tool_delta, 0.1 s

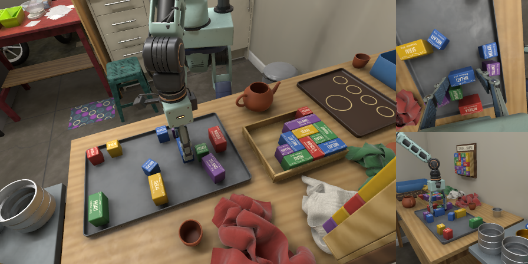R -83 495 390, 0 100 0, -31 0 95, 80. Camera 1352, -6 75 65, 100 8 0

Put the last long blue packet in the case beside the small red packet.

R500500500500500500487
